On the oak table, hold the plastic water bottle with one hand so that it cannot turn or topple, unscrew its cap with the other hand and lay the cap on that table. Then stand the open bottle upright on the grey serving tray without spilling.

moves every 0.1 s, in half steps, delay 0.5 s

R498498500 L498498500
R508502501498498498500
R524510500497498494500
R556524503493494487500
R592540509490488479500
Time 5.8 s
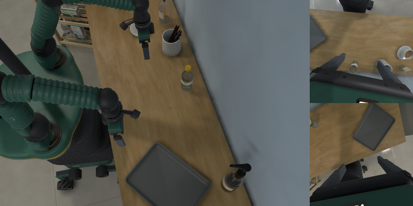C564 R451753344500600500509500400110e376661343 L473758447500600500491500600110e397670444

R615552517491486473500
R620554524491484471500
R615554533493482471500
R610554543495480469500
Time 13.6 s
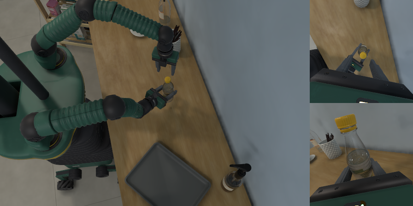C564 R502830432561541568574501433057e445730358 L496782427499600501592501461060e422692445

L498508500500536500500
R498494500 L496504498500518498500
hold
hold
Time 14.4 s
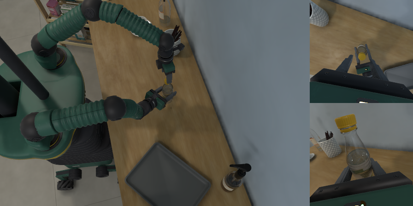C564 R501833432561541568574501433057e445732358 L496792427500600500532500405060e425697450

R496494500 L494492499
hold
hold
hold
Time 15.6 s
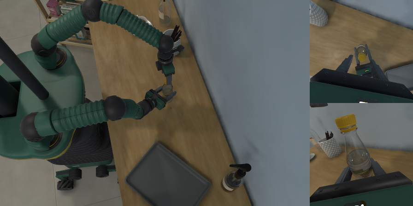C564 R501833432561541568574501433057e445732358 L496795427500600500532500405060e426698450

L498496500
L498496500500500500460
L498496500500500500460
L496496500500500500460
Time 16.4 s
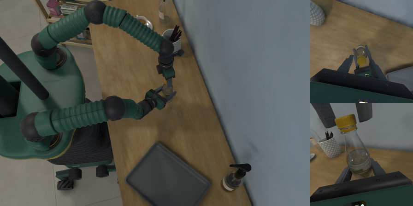C564 R501833432561541568574501433057e445732358 L497802426500600500532500405048e428702450

L498496500500488500500
R498494498500502498500 L496496500500476500500
L496496498500458500500
L496496500500442500500
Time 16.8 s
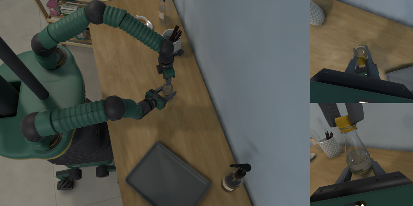C564 R501833432561541568574501433057e445732358 L497802426500600500532500405030e428702450

L498496500500426500500
L496496500502414500500
L496496500502404500500
L496496500500400500500
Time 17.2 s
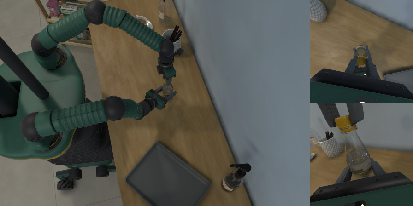C564 R501833432561541568574500433057e445732358 L497802426500600500542500409030e428701450

L496496500500398500500
L496496500500398500500
L496496498500398500500
L496496498500398502500
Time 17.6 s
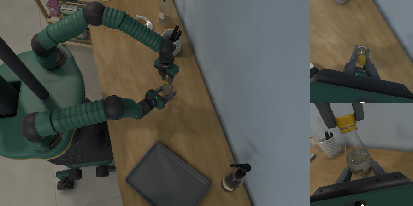C564 R501833432562541567574500432057e445732359 L497802426500600500584500446030e428700446

L496496500500398502500
L496496500500398500500
L496496500500398500500
L496496500500398500500
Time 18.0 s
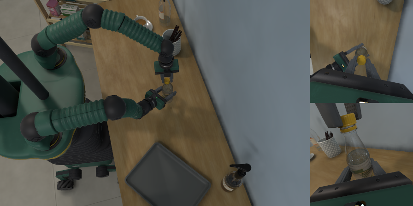C564 R501833432562541567574500432057e445732359 L497801427500600500598500518030e427699442

L496496500500398500500
L496496498500398500500
L496496498500398500500
L496496500500398500500
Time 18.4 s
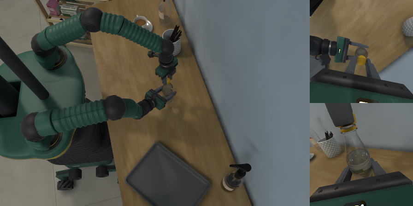C564 R501833432562541567574500432057e445732359 L497801427500600500559500580030e426698437

L496496500498396500500
L496496500498396500500
L496496500500398500500
L496496498500398500500
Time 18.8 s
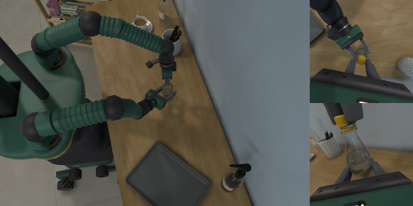C564 R501833432562541567574500432057e445732359 L497801426500600500488500599030e426698432

L496496498500398500500
L496496498500398500500
L498496500500398500500
L498496500500398498500
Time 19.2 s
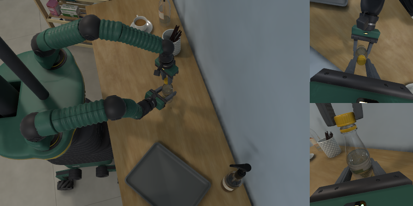C564 R501833432562541567574500432057e445732359 L497801427500600500423500564030e425699428

L498496500500398498500
L496496500500400500500
L496496500500416500500
L498496500500436500500
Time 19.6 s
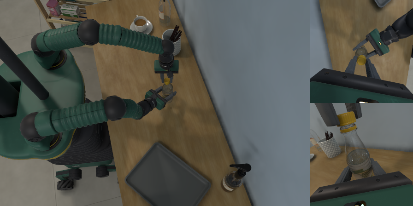C564 R501833432562541567574500432057e445732358 L497801426500600500400500494030e425700423

L498492500500464500500
L496488500
L496484500500498498500
L496484500
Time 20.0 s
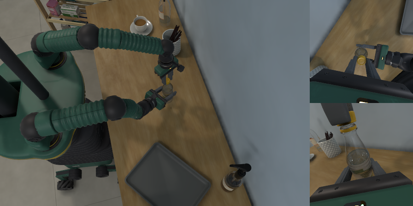C564 R501833432562541567573500432057e445732359 L497801426500600500430500429030e424701419

L498488500
hold
hold
hold
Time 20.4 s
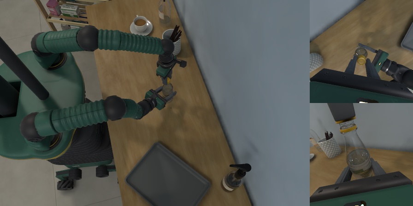C564 R501833432562541567573500432057e445732359 L497800426500600500447500415030e424701417

L494480503500502500500
L489464509500504500500
L473462534500508500500
L456472560500512500500
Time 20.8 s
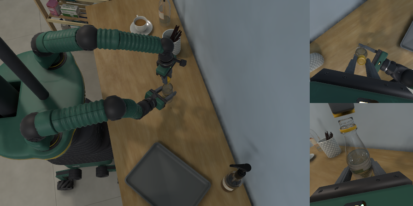C564 R501833432562541567573500432057e445732359 L497798426500600500447500415030e423700417

L444482579500514500500
L437494586502516502500
L437506586502516502500
L442520581500514500500
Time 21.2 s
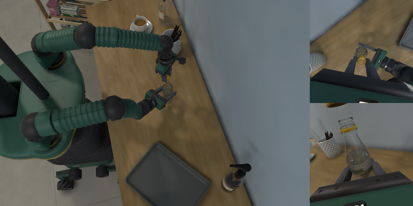C564 R501833432562541567573500432057e445732359 L496794428501600500445500416030e422698418

L449544569500514500500
L456568558502514500500
L470584541502514500500
L479594526500514500500
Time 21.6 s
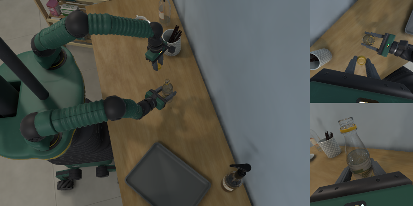C564 R501833432562541567574500432057e445732359 L484792444500600500437500423030e417688424

L487598513500514500500
L491600505500514498500
L496600502500514498500
L498596500500514498500
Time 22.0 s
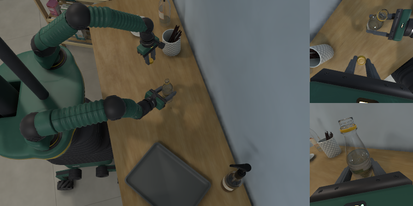C564 R501833432562541567573500432057e445732359 L474804459500600500429500430030e417687431

L498588498500510498500
L498578498500506498500
L498564498500504498500
L498552500
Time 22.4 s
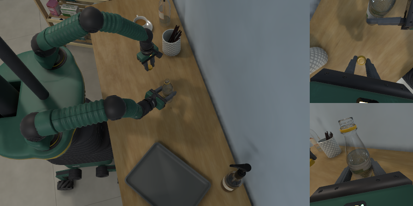C564 R501833432562541567573500432057e445732359 L472826462499600500422499438030e425697436

L498536500
L498524498
hold
L496500500
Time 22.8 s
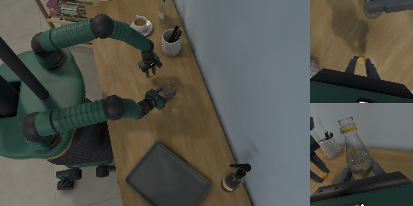C564 R501833432562541567573500432057e445732359 L472845462499600500418499443030e433710439

hold
hold
L498498500500500500524
hold
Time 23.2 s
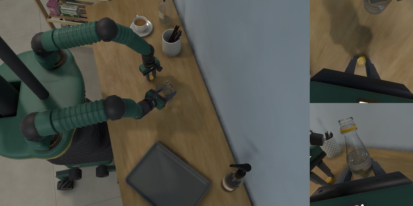C564 R501833432562541567573500432057e445732359 L472853462500600500417500444031e435718441

hold
hold
R496490500 L498486498
R496482500 L498468498
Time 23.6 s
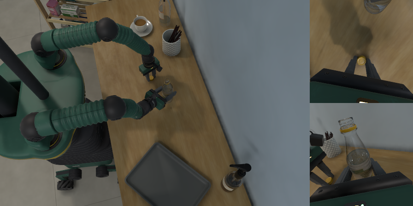C564 R501833432562541567573500432057e445732359 L472853462500600500418500443030e435718441

R498470498 L498444498
R498460498 L498420500
R496454498 L496408500
R496454500 L496408498
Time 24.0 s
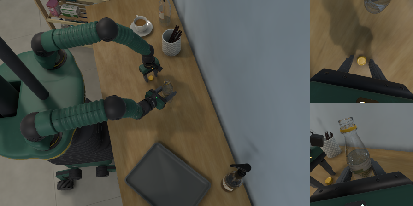C564 R501833432562541567573500432057e445732359 L472853462500600500418500443054e435718441

R498462500 L496422498
R498470498 L498444498
R498480498 L498466500
hold
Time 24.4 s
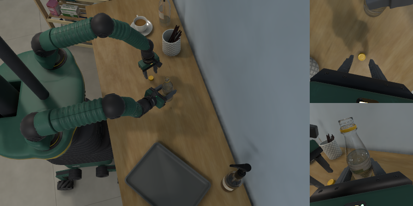C564 R501827432562541567573500432057e445728358 L472840462500600500418500443054e432710440

R498494500
hold
L498496498
hold
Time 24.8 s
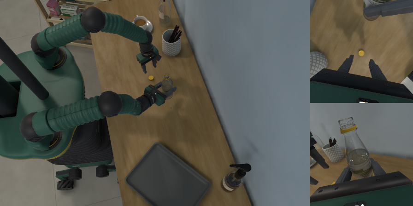C564 R501820432562541567573500432057e444721357 L472826461500600500418500443054e427699437

L498496498
L498496498
hold
L498496498
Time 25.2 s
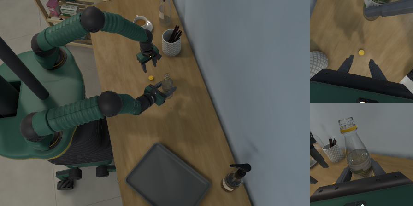C564 R501820432562541567573500432057e444721357 L472825462500600500418500443054e426698437

hold
hold
R498494484
R499494466500504500500
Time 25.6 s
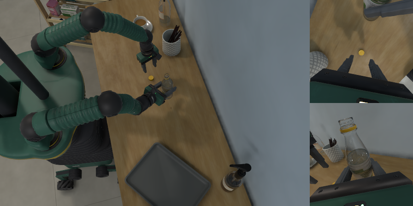C564 R501820432562541567573500432057e444721357 L472825462500600500418500443054e426698437

R500494442500508500500
R499496424500510500500
R499496407500510500500
R500494396500510500500
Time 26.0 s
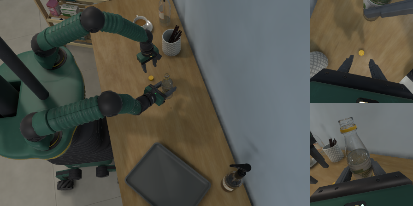C564 R501820432562541567574500432057e444721357 L472825461500600500418500443054e426698437

R501494390500512500500
R501496390500512500500
R501496388500512498500
R501496388500512498500
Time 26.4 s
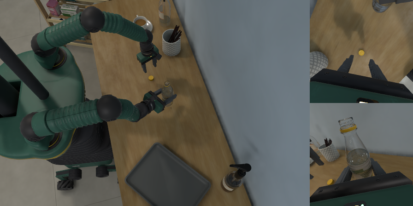C564 R501820419565541563570500428057e444718352 L472825461500600500418500443054e426698437

R501496390500510500500
R501496390500510500500
R501496390500512500500
R500496392500512500500
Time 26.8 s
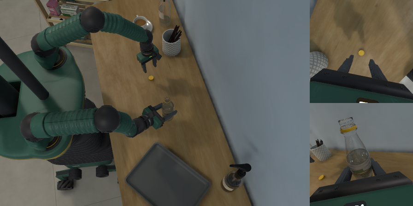C564 R502820395570541558563500423057e443716340 L472825461500600500418500443054e426698437

R498496391500512500500
R499494389500512498500
R501494390500512498500
R500496392500512500500
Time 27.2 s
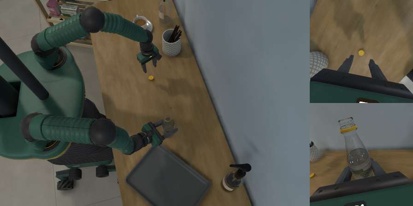C564 R502820371575541552557500418057e442714328 L472825461500600500418500443054e426698437

R500496394500512500500
R500500400500512500500
R498512415498512500500
R498526434498512500500
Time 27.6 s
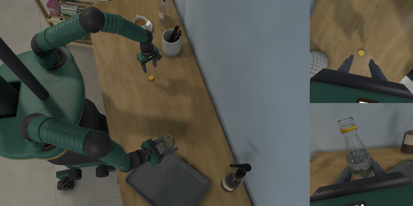C564 R503820348579541545550500413057e438714317 L472825461500600500418500443054e426698437

R498534458500510498500
R498538480500506500500
R496530496
R496520502
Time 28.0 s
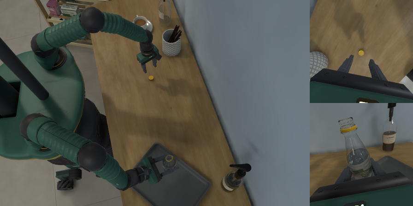C564 R503821326583541539542501409057e434715308 L472825461500600500418500443054e426698437

R498508502
R498498502
hold
hold
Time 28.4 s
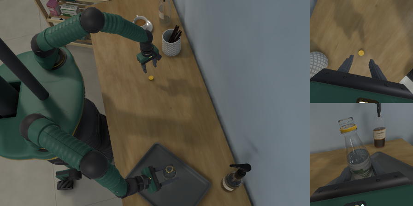C564 R504829317585541534537501407057e434723303 L473825461500600500418500443054e426698437

hold
hold
R498494504
hold
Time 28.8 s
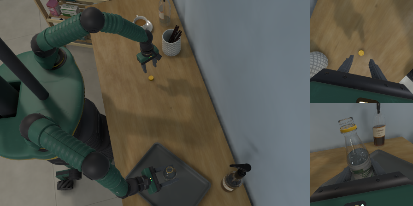C564 R504832317585541534537500407057e435726303 L472825461500600500418500443054e426698437

hold
hold
R498496504500500498521
hold
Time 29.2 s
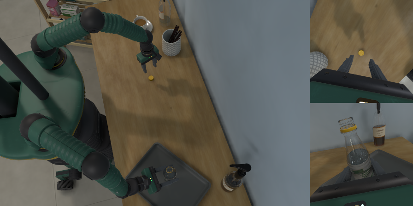C564 R504832317585541534537500407057e435726303 L472825461500600500418500443054e426698437

hold
hold
R488494497500500502517
R475486492e489488487
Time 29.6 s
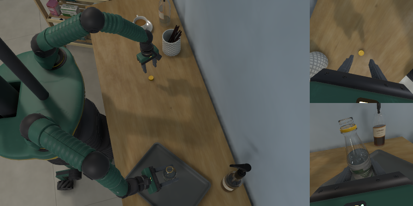C564 R504832318585541534537500407057e435726303 L472825461500600500418500443054e426698437

R455476484
R434464476
R422458472
R422460472
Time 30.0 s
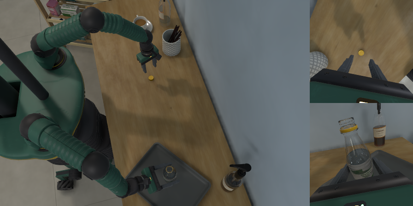C564 R503832318585541534537500407085e435727303 L472825461500600500418500443054e426698437

R436466476
R453474483
R473484491
hold
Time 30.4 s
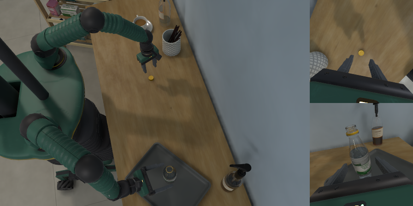C564 R493827313585542533537500407095e431721300 L472825461500600500418500443054e426698437

R496496502
hold
hold
hold
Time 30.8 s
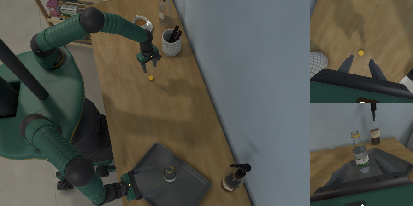C564 R481821309585542534537500407095e426715296 L472825461500600500418500443054e426698437

hold
hold
hold
hold
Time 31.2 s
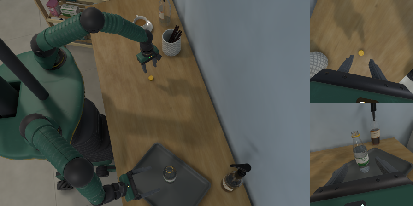C564 R480820309585541534537500407095e425714295 L472825461500600500418500443054e426698437

hold
hold
hold
hold
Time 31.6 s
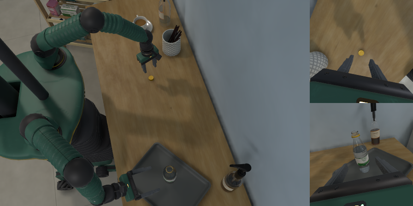C564 R480820309585541534537500407095e425715295 L472825461500600500418500443054e426698437

done
